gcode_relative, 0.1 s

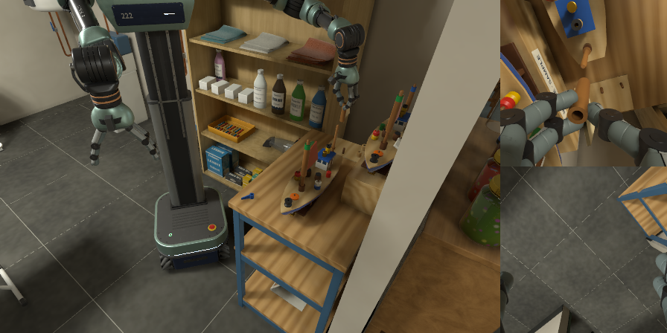R 614 -87 350, 0 0 -100, 0 100 0, 126, tips 0 -75 146, 12 74 147, -12 74 147. L 397 643 311, -1 15 -99, -94 -33 -4, 3, tips 0 10 144, 12 -13 147, -12 -7 145. Base. Camera 1268 88 785, -77 18 -62, 23 97 0

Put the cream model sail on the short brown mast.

T2 G91 G1 X0.0 Y0.0 Z0.0 A-0.8 B-0.4 C0.3 S0.0
